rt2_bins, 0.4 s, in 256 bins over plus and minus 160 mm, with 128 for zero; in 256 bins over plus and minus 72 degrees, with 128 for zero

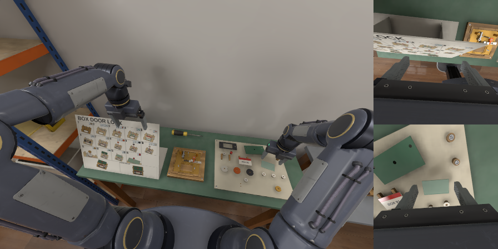R 471 -386 912, -1 0 -100, -26 -97 0, 77. L 404 298 1152, 0 0 -100, 0 -100 0, 110. Base. Camera 51 11 1588, 66 10 -74, 14 -99 0

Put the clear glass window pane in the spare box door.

0 128 129 127 128 128 128 77 128 128 128 128 128 128 0 128 128 128
